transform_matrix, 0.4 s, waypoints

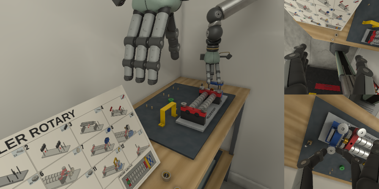R 422 -390 137, 0 0 -100, -39 92 1, 21, tips 0 -21 145, 23 103 129, 0 18 147, -23 101 131. L 402 257 389, 0 -1 -100, 0 -100 1, 126, tips 0 76 145, 23 -74 147, 0 -74 147, -23 -74 147. Base. Camera 258 549 473, 50 -76 -43, -85 -52 -6
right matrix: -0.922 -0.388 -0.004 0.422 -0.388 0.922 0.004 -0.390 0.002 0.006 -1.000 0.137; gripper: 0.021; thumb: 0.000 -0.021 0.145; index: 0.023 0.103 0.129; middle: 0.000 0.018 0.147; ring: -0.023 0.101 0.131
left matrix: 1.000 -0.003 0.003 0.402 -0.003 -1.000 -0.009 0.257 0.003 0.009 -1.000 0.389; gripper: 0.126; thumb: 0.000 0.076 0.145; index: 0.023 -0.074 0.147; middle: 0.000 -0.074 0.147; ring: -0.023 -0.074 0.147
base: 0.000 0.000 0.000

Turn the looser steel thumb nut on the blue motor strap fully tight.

right matrix: -0.945 -0.327 -0.004 0.421 -0.327 0.945 0.005 -0.389 0.002 0.006 -1.000 0.137; gripper: 0.000; thumb: 0.000 0.019 0.120; index: 0.023 0.094 0.137; middle: 0.000 -0.035 0.104; ring: -0.023 0.091 0.138
left matrix: 1.000 -0.003 0.003 0.402 -0.003 -1.000 -0.010 0.257 0.003 0.010 -1.000 0.389
